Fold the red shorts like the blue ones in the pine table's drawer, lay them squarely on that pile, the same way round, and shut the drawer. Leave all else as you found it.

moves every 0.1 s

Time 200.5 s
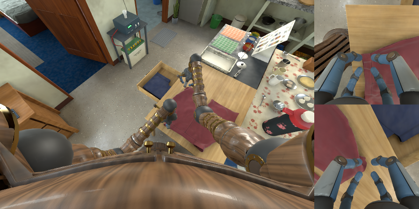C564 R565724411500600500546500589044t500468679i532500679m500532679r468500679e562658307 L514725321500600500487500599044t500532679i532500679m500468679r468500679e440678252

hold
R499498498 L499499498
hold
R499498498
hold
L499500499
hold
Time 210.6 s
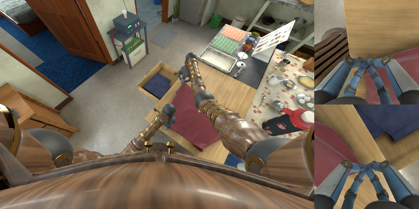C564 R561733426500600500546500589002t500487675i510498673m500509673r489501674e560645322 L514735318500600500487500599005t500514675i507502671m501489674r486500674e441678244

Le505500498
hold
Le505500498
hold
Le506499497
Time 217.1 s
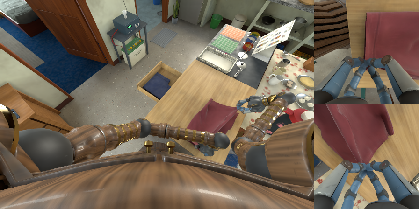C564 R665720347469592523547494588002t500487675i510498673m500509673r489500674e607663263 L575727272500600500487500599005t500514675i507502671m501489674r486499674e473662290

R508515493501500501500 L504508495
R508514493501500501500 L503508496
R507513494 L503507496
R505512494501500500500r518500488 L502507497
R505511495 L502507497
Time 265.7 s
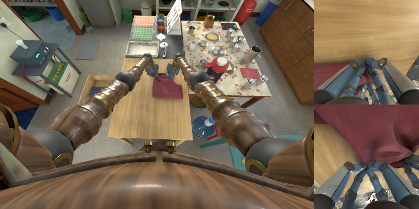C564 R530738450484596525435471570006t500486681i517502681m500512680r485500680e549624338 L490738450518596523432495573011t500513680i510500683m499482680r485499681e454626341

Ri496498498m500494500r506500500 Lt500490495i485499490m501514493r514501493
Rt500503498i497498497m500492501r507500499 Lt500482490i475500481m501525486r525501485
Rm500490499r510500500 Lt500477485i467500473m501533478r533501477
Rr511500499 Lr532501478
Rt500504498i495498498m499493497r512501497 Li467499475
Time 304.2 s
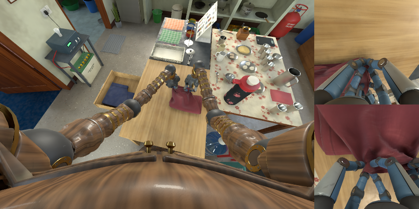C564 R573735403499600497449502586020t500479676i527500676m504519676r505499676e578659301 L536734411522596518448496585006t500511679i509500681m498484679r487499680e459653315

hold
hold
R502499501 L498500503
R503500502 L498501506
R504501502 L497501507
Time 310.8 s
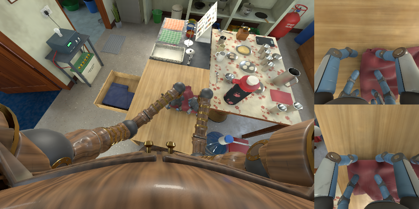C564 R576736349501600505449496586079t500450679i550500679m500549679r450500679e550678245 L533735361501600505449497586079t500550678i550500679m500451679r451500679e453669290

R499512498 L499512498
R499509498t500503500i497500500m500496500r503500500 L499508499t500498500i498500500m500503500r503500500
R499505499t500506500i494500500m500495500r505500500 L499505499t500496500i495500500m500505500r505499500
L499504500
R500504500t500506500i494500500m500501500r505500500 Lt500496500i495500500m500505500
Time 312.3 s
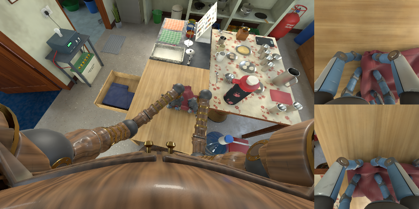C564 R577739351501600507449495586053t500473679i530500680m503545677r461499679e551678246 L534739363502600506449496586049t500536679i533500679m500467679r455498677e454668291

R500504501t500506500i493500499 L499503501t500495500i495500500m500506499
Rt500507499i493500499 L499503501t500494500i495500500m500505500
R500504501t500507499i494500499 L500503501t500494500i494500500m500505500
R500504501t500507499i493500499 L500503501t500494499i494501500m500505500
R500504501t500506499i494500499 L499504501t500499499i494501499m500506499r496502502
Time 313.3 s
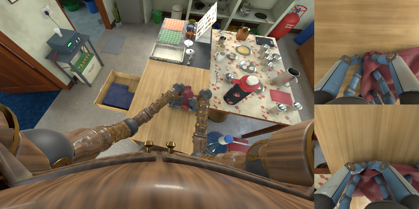C564 R577739353501600506449495586037t500489680i516500680m503545677r461500678e552678248 L535739365502600506449496586031t500531679i521498679m500480679r455498677e455667293

Ri495500499 L499504502i494502499m500506499
R500505501t500510494i485499492m497491499r512500497 Li493502499m500507499
Rt500518489i474499484m497479494r523500491 Li493501499m500507499
Rt500523485i466498477m497471489r531500486 Li493501499m500502499
Ri468496478r525499488 Li493501499
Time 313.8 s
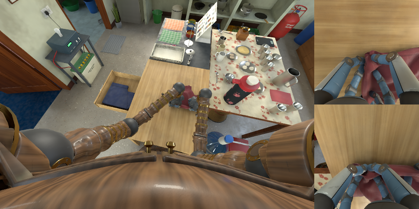C564 R577740354501600506449495586020t500496678i509507678m501535675r472501675e553678248 L535739365502600506449496586028t500532679i516499680m499484680r455497677e455667293

Lt500495498i492501496m501509496r502503501
Lt500487494i482502488m501521489r513503497
Rt500519488m499483493 Lt500480490i473502480m501531481r523503492
Lt500480490i472500480m502530480r525503491
hold
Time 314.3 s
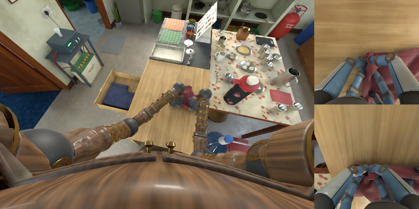C564 R577740354501600506448495586017t500497678i509508678m501533674r473501675e552678248 L535739365502600506449496586015t500525676i509503677m495490677r464497674e455667293

Ri471492480m499482492 L497503500m505527482
Rr519499490
R502502498i471491480
R502498500 L497499502
R502494502500500499500 L497494503501499500500
R502487504502500499500 L498488506502499500500i474497482
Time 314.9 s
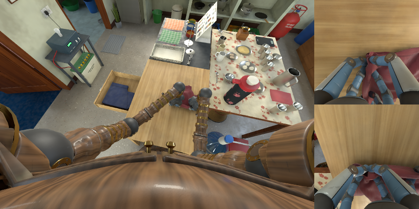C564 R577738354501600506448495585016t500497678i509509678m501532674r475501674e553678248 L535738366502600506449496586013t500524676i509503677m495491677r469497673e455667293

R503480506503501498500 L499481507503500500500t500485492m505527482
R503476507504501498500 L500475509504500500500
R503473508504500499500t500519488 L500473510505499499500t500484492
R503473508504500499500 L500474510504499499500m506527481
R503476508504500499500i470491480 L499477508503500499500i474497482
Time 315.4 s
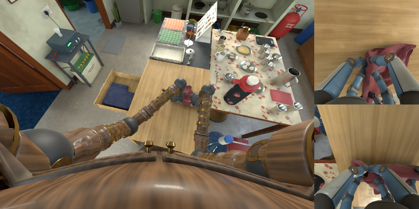C564 R578726358503599513448490585015t500498678i509509678m501532674r477501674e554678249 L536726370504599513449491585013t500524677i508503677m494491677r470499673e454667294

R502486504t500519487m499482492 L499485505503500500500m506528481r512501495
R501494501501501499500r516499491
Lt500483491
Rt500519488m500481492 Li473497482
Lm506529481
Ri471490480r517499492 L497498501i473497481m506529480r512501494
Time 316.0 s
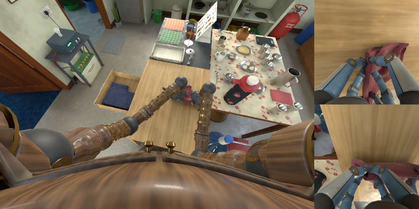C564 R578723360504599515448489585014t500499678i507510678m500532675r477501674e554678250 L537723371504599515449489585013t500523677i508503678m494491678r471499673e454666294

R502494503501500500500t500520488m500481491r517499491 L498494504t500483491m506530480r513501494
R503489507502500500500i470490479 L499490507502499499500
R504486509502500499500t500521488m500480491r518499491 L500487510503499499500t500482490i472497480
R504484510503501499500 L501485511503500500500
R504483512504501499500r518499490 L501483513503500500500m506530479
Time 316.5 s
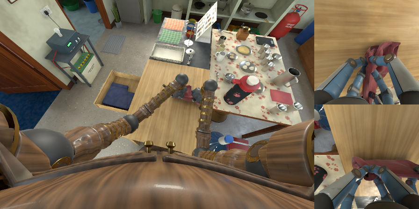C564 R580717364504598519448486584014t500499679i507510679m500533676r477502675e557678252 L538717376505598519449486585013t500524678i508503678m494491678r471499673e455665297

R504482513503500499500t500521487i468490478m500479490 L501482514503500499500
R504481514503500499500i468490479 L501481515504499499500e505495508
R505479515504500499500t500522487 L501480516504499499500e506495508
R505478516505500499500i467490479r519498490 L501479517504500499500
R504478517505501498500 L501478518504500499500
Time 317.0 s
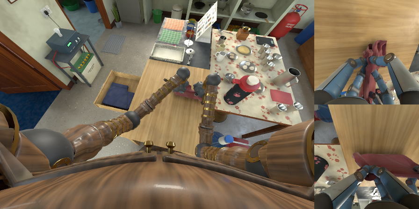C564 R582708372506597525448482583014t500500679i507511680m500533676r477502675e561677258 L540708384507597524448483584013t500524678i508503678m494491678r471499673e457662301

R504477518504501498500i466489479 L501477519505499499500
R505475519504500499500m500477489r519498489e518495517 L502476520505499499500
R506474519505500499500i466489478e518495517 L502475520505500499500
R507473519506500499500 L503473521505500499500
R505472521506500499500 L502473522505499499500
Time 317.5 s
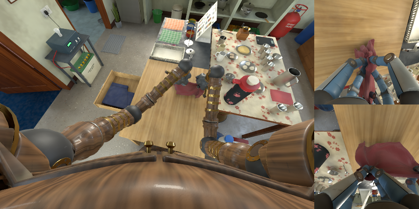C564 R584696383508594532447476582014t500500679i506511681m499533676r477502675e569675266 L543696395508594532448477582013t500524678i508503678m494491678r471500673e460658308

R505472522505501498500i466489478 L502472523506499498500
R504474522505501498500 L500474524506500498500
R503475523506500499500i466489477 L499475525505500499500
R500477526505499499500 L496477526504499499500
R497479528 L493479527503498499500
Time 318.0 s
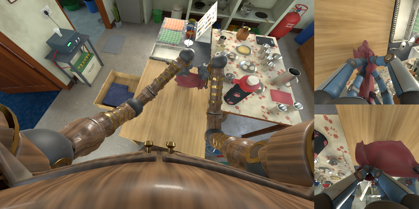C564 R586684397510591540446471579014t500500679i506511681m499533676r477502675e576670277 L544683408510591540447471580013t500524678i508503678m494491678r471500673e461652316

R493480530501498500500i466489477 L488480529502497500500
R489480532501498500500 L484480530501497500500
R485482532501498500500 L480482530501497499500
R482484531501498500500 L477485529501497499500
R481487529501497500500 L476488526500497500500
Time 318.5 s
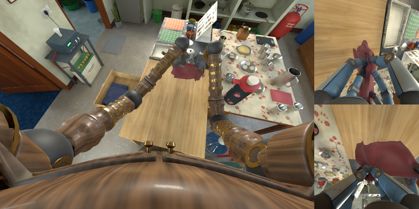C564 R578675416508591540443471577014t500500679i505511681m499533676r477502675e582662294 L536675425509591541443471577013t500524678i508503678m494491678r471500673e461644324

R481491527e505483526 L476491524500497500500
R481494525502498500500 L477495522501497500500
R481496523501498500500 L476497521501497500500
R479497521501498500500 L474497519501497500500
R477497521501498500500 L472498518501497500500
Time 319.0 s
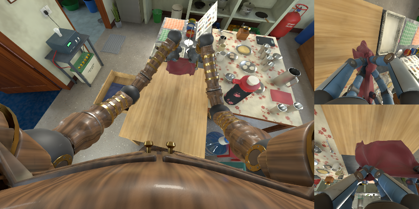C564 R568674428506591541440471574014t500500679i505511681m499533676r477502675e582654306 L526674436507591541440470575013t500524678i508503678m494491678r471500673e458640329

R476497519501498500500 L471498517501497500500
R475497518501498500500 L470497516500497500500
R475497517501498500500 L471497514500497500500
R475497516501498500500 L470497514
R474497515501498500500 L470498512501498500500
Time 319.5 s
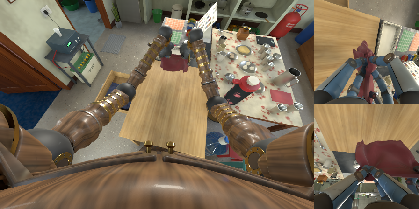C564 R555674439505591541437471572014t500500679i505511681m499533676r477501675e578648315 L512674445505591541437471572013t500524678i508503678m494491678r471500673e453638332

R474497513501498500500 L469498511501497500500
R474497512501498500500 L469498510501497500500
R475497511 L471498509
R476497509501499500500 L471498507500498500500
R477497508501498500500 L472498506500497500500
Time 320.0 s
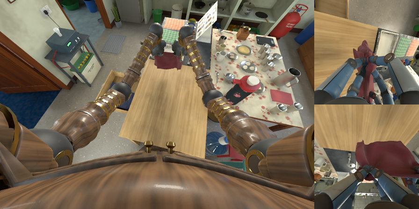C564 R540674446503591542434471569014t500500679i505511681m499533676r477501675e572642322 L497674451504591542435471570013t500524678i508503678m494491678r471500673e447638332

R479497507 L474498505
R481497506501499500500 L476498504
R482497505 L478498503500498500500
R485497504 L480498502
R491497501 L487498501
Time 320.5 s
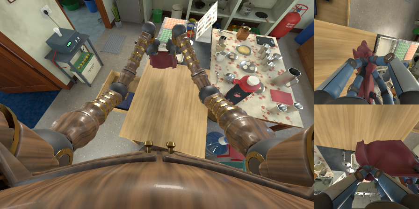C564 R529674450502591542433470568014t500500679i505511681m499533676r477501675e567639326 L486674453503591542433471568013t500524678i508503678m494491678r471500673e442639332

R498498499500500500500
hold
hold
hold
hold
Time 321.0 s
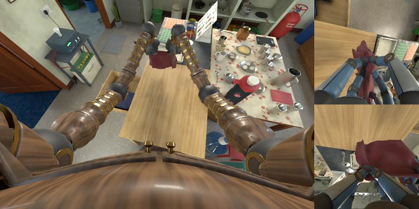C564 R529674450502591542433470568014t500500679i505511681m499533676r477501675e566638327 L486674454503591542433471568013t500524678i508503678m494491678r471500673e442639333

hold
hold
hold
hold
hold
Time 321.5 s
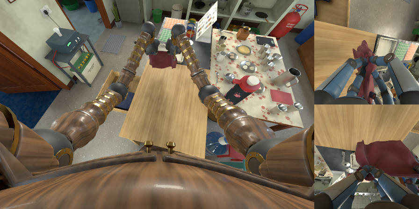C564 R529674450502591542433470568014t500500679i505511681m499533676r477501675e566638327 L486674454503591542433471568013t500524678i508503678m494491678r471500673e442639333

hold
hold
hold
hold
B496506496
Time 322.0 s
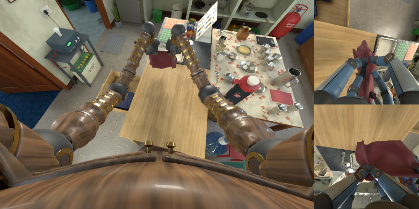C564 R529674450502591542433470568014t500500679i505511681m499533676r477501675e566638327 L486674454503591542433471568013t500524678i508503678m494491678r471500673e442639332

B490517490
L496497497501499500500 B483530482
B478540477
B473547473
B471552470
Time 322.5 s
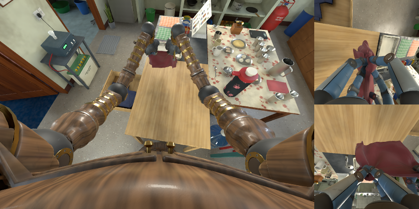C564 R528673449502591542433470568014t500500679i505511681m499533676r477501675e567638329 L485673453503591542433470568013t500524678i508503678m494491678r471500673e443639333

B471553469
B473551470
B475545473
B479537477
B484527483
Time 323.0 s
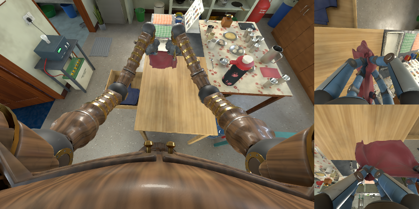C564 R530674450502591542433470568014t500500679i505511681m499533676r477502675e567638328 L487674454503591542433471568013t500524678i508503678m494491678r471500673e443639333

B491516491
B497507497
B500507500
B501514500
B500525499
